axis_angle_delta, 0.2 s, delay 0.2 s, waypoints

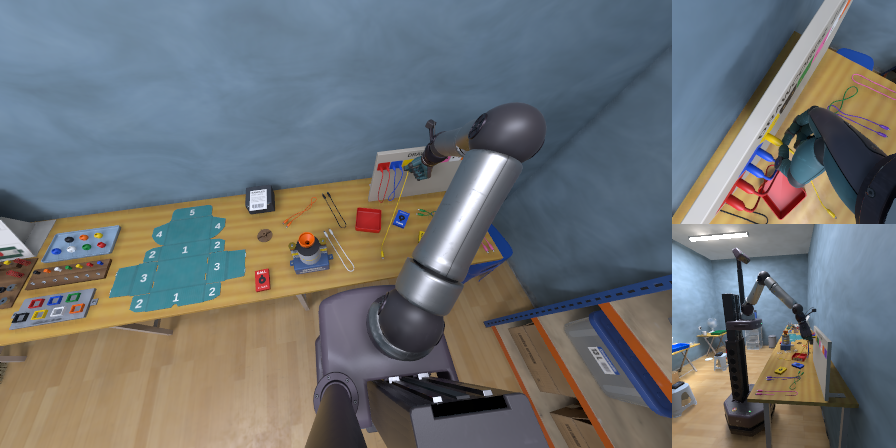R 635 -207 223, 28 61 -74, 22 -79 -57, 0, tips 18 39 105, 19 53 107, 7 44 66, -10 40 59, -22 41 53. Base. Camera 9 145 902, 51 -5 -86, -10 -99 0

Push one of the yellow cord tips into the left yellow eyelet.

position: -1.2 -1.9 2.0; rotation: -0.63 -0.65 0.43 0.1; gripper: 1.2; thumb: -0.1 -1.1 0.1; index: -0.1 1.2 0.1; middle: 0.0 -0.1 0.8; ring: 0.0 -0.1 0.7; little: 0.1 -0.1 0.6
base: 0.0 0.1 0.0
